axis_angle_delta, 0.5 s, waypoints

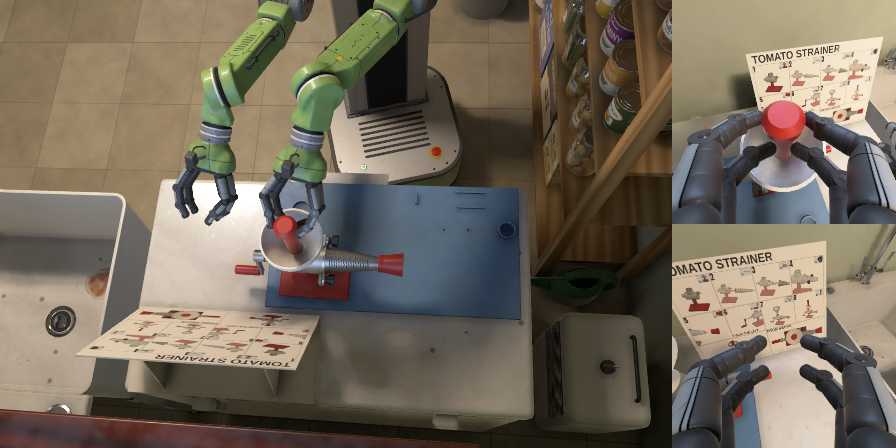R 575 -484 267, 71 -41 -58, -50 -87 0, 34, tips 19 -25 146, 18 25 147, -18 25 146, -18 -25 147. L 654 -311 319, 70 -41 -59, -51 -86 0, 38, tips 19 26 147, 18 -28 147, -18 -16 144, -18 15 144. Base. Camera 1088 -184 1424, -35 -3 -94, 17 98 -10

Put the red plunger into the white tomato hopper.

right position: 0.0 0.0 0.0; gripper: 3.3; thumb: 0.0 0.0 0.0; index: 0.0 0.0 0.0; middle: 0.0 0.1 0.0; ring: 0.0 0.0 0.0
left position: 0.0 0.0 -1.2; gripper: 2.3; thumb: 0.0 -0.7 -0.2; index: 0.1 1.1 -0.3; middle: 0.0 -0.2 0.1; ring: 0.0 0.2 0.1
